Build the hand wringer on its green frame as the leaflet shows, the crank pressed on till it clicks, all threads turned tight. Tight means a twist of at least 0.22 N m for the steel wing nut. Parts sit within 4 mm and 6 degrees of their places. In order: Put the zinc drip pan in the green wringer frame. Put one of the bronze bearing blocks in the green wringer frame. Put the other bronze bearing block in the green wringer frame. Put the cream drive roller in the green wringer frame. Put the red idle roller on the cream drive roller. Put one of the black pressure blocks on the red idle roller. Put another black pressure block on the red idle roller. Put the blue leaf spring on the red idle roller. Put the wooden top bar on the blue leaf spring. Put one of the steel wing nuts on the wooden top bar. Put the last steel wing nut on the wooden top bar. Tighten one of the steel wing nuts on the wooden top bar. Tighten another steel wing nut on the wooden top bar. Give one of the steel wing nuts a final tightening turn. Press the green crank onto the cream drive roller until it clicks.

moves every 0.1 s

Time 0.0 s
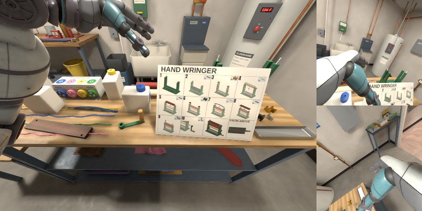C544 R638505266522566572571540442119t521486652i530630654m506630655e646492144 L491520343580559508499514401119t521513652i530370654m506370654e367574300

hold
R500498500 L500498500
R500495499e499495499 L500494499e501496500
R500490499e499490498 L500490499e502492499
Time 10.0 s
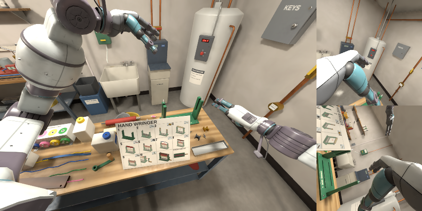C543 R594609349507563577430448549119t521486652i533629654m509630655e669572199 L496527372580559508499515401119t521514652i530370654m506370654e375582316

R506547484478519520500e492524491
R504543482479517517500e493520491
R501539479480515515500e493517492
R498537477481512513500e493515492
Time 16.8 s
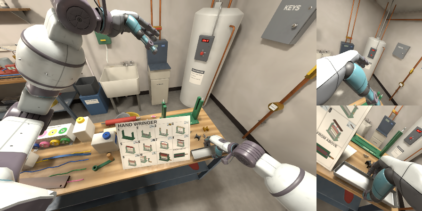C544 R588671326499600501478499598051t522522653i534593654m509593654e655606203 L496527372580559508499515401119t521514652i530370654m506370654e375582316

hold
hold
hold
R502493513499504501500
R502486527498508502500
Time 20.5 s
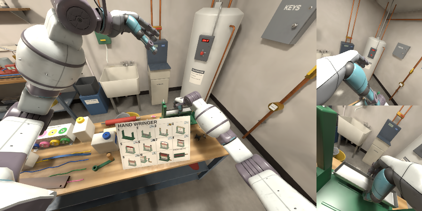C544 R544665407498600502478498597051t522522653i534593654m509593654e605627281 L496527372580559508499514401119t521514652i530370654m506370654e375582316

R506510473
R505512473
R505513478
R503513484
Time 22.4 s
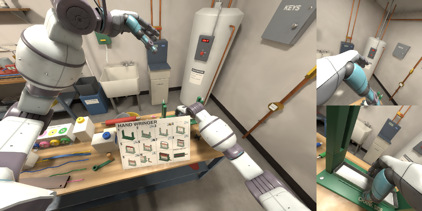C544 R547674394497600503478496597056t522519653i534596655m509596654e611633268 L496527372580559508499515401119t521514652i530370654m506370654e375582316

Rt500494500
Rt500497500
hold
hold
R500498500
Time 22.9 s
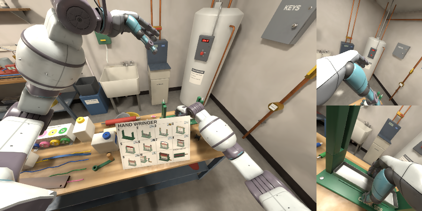C544 R547674394497600503478497597067t521514653i534602655m509602654e611633268 L496527372580559508499515401119t521514652i530370654m506370654e375582316

R500491500
R501482500
R501475499
R501473499e508491507
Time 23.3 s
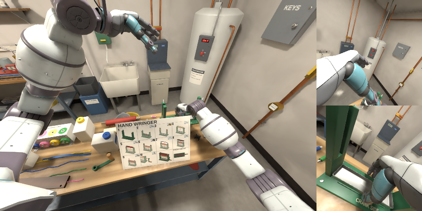C544 R547667394497600503478496597067t521514653i534602655m509602654e612631269 L496527372580559508499515401119t521514652i530370654m506370654e375582316

R501476499
R501482500
R500490500
hold
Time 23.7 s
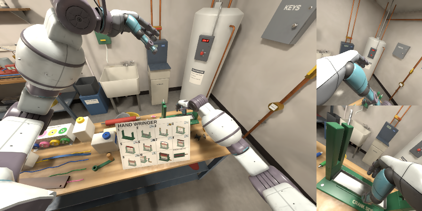C544 R547658394497600503478496597067t521514653i534602655m509602654e614629271 L496527372580559508499515401119t521514652i530370654m506370654e375582316

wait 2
Ri500501500
Rt500497500i499505501m500495499
Rt500489501i495514501m498479488
Rt500480500i493520500m498461467
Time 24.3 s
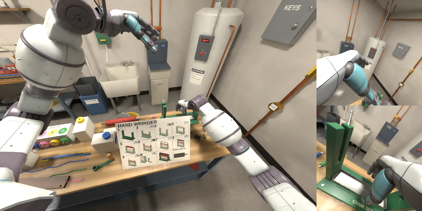C544 R547658394497600503478496597070t521510654i532608656m508594651e614629271 L496527372580559508499515401119t521514652i530370654m506370654e375582316

Rt500479499i491517499m500461452
Rt500484498i492513497m501476455
Ri497507498m501492477
Ri498503499m501497491
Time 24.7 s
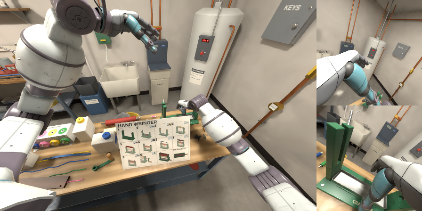C544 R547658394497600503478496597082t521487652i523626654m508555598e614629271 L496527372580559508499515401119t521514652i530370654m506370654e375582316

Rm500500495
R501499500500501500500t500501500i498498500
R504495497500504502500t500505501i499494501
R509491493500508505500t500508501i500491501
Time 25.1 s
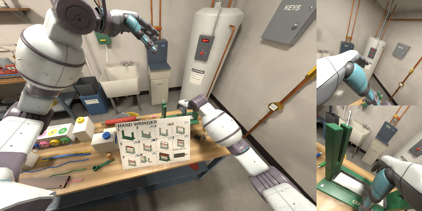C544 R548658393496600503480496598081t521489652i521626654m508555593e614629271 L496527372580559508499515401119t521514652i530370654m506370654e375582316

R513487490501512507500t500510501i500490501
R515485488502514508500t500510500i500490500
R515486487503515509500t500510500i500490500
R516488486503515509500t500510500i500489500
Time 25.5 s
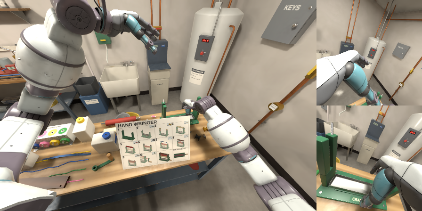C543 R553651388485599508501492600061t522502653i521612654m508555593e617632262 L496527372580559508499515401119t521514652i530370654m506370654e375582316

R517491484503515508500t500511500i500489500
R517493483503516508500t500511500i500489500
R517497482502516509500t500511500i500490500
R517500482502515509500t500510500i500495500
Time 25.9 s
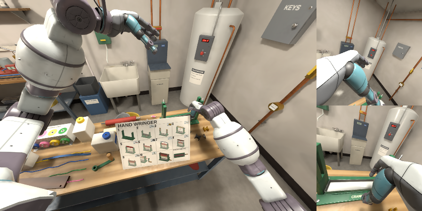C544 R560648381475595517525490596041t522515653i521598654m508555593e617638250 L496527372580559508499515401119t521514652i530370654m506370654e375582316

R518503482503515508500t500498500i500499500
R518506482503515507500t500501500i500495500m500500499e496512467
R519509484504515507500t500499500i500499500m500499500e494512467
R520510486505515507500t500505500i500498500m500499500e490513466
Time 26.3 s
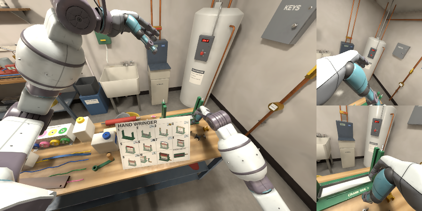C544 R568650375468591528548489587036t521517653i522594654m508554592e616643235 L496527372580559508499515401119t521514652i530370654m506370654e375582316

R521513487505515507500t500502500i500498500m500500501e486514466
R522513489505515507500t500507499i501492499m500500498e483514468
R523515490505516507500t500502500i499500500m500501500e480514470
R523515491506516507500i500502500
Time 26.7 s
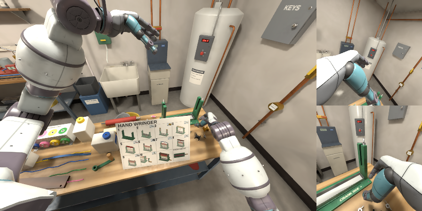C543 R578655370466584542567490573029t522523653i522590654m508554592e609649221 L496527372580559508499515401119t521514652i530370654m506370654e375582316

R523515491506515507500
R524516492505515507500
R524516493505516507500
R524517493505516507500
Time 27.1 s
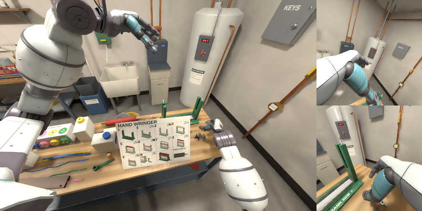C543 R588661367468576557583494556032t522522653i522594654m508555593e597655211 L496527372580559508499515401119t521514652i530370654m506370654e375582316

R523517493505516506500e468511484
R521516494506515506500
R517514495505512505500
R513511495503509504500
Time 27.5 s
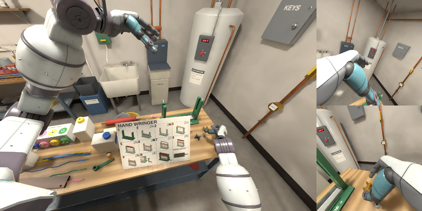C543 R598668365474568568593499537032t522522653i522594654m508555593e585659205 L496527372580559508499515401119t521514652i530370654m506370654e375582316

R507505498
R502503500500502500500
hold
hold
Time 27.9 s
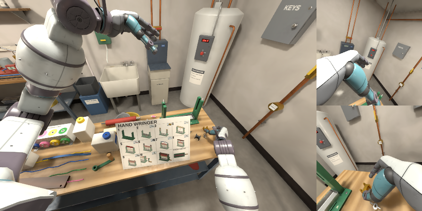C544 R600669364476567570595500533032t522522653i522594654m508555593e582659204 L496527372580559508499515401119t521514652i530370654m506370654e375582316

R496508505
R494515510
R494515510500501500500
R496512508t500502500i500499500
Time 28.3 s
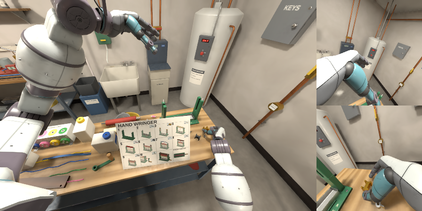C544 R598674367476567570595500532032t522522653i522594654m508555593e578660207 L496527372580559508499515401119t521514652i530370654m506370654e375582316

R496511507t500505500i500496500e497501504
R498509505
R500505502t500501500i499500500
R500502501t500507499i500494499m500500498
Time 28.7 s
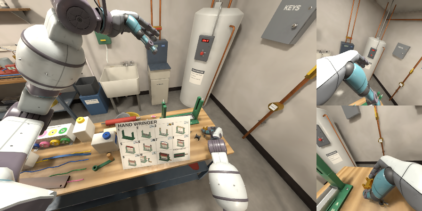C544 R597678370476567570595500532027t522526653i522591654m508555593e577661208 L496527372580559508499515401119t521514652i530370654m506370654e375582316

Rt500501500i500499500m500499500
Rt500502500i500498500
Rt500510498i501490499m500500498
Rt500502500i500499500m500500501
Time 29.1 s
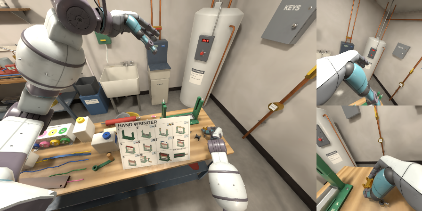C544 R597678370477567570595500532020t522530653i522587654m509554592e577661209 L496527372580559508499515401119t521514652i530370654m506370654e375582316

Rt499503501i500497501
Rt500504500i500496500m500500501
Rt501517496i502483496m500500497
Rt503528491i505472491m500499496
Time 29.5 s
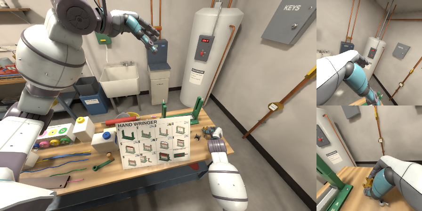C544 R597678370477567570595500532015t521534653i523584655m509554592e577661209 L496527372580559508499515401119t521514652i530370654m506370654e375582316

Rt503527491m500500496
R500499500t503527491i504472491m500500496
R500493500i504472491m500500496
R500487500m500500496
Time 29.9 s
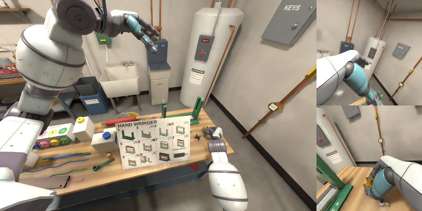C544 R597677370477567570595500532013t520535652i523584654m509554586e577661209 L496527372580559508499515401119t521514652i530370654m506370654e375582316

R500485500m500500496
R500487499
R500492499t505526492m500500496
R500497500
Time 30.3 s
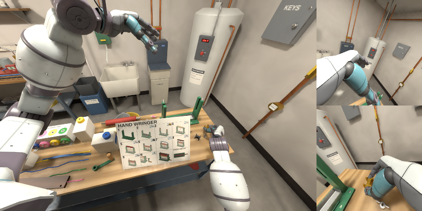C544 R597672369477567570595500532013t520536652i524584655m509554582e578661209 L496527372580559508499515401119t521514652i530370654m506370654e375582316

hold
Rm500502498
R499497500
R497485503
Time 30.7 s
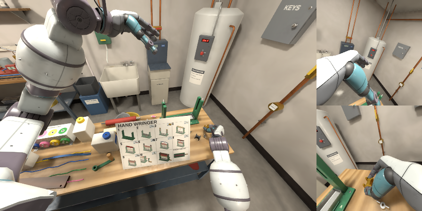C544 R597671369477567570595500532013t521535653i524583655m509555579e578661210 L496527372580559508499515401119t521514652i530370654m506370654e375582316

R494470506e504500512
R492457509500500501500e505499520
R491452510e503499525
R490448511500500501500e502498531
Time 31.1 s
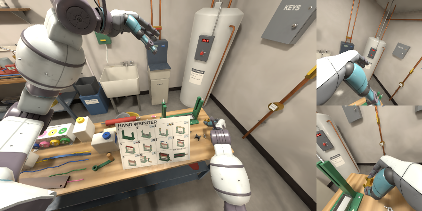C544 R594654373476567571595501532014t521535653i524583655m509556579e579660218 L496527372580559508499515401119t521514652i530370654m506370654e375582316

R490449511e505497534
R489448513500501501500e512493537
R489448514e514490540
R490449516e515488544
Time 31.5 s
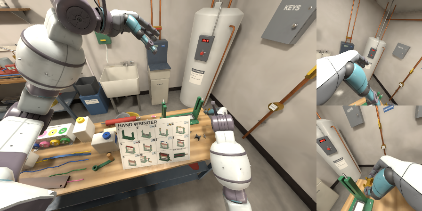C544 R589632379476566571595502530014t521535653i524583655m509556579e583658233 L496527372580559508499515401119t521514652i530370654m506370654e375582316

R489452519e508488548
R489455526500501501500t506526492e499486553
R487461533500501501500e502481553
R488483538499501501500e510480542
